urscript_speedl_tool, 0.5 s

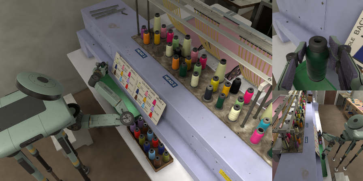R -341 1230 1369, 15 25 96, 99 -1 -15, 46. Base. Camera 1561, -5 75 66, 100 7 0

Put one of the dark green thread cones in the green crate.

speedl(in_tool([-0.214, -0.050, 0.097, 0.28, 0.00, -0.08]), a=5)
rq_move(212)
set_base([0.000, 0.000, 0.000])
